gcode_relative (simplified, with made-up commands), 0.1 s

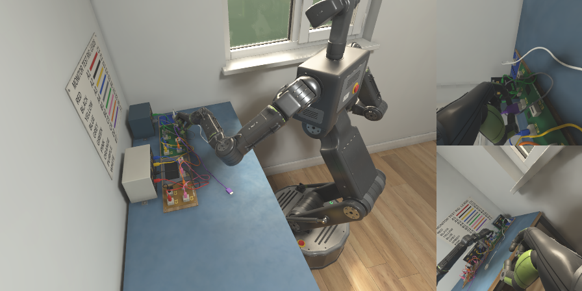R 278 -83 130, 0 100 -9, 100 0 -1, 9, tips 18 30 106, 18 64 108, 7 44 74, -10 40 66, -21 39 60. L 598 397 87, 44 59 -67, -85 52 -11, 6, tips 19 -32 107, 24 -61 109, 6 -45 62, -10 -43 56, -22 -42 51. Base. Camera -362 1008 898, 56 -52 -65, -73 -68 -9

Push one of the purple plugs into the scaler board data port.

T1 G91 G1 X0.4 Y0.1 Z-0.1 A0.0 B0.0 C0.0 S8.7
T2 G91 G1 X3.3 Y4.9 Z-10.2 A1.3 B0.5 C-0.8 S0.0
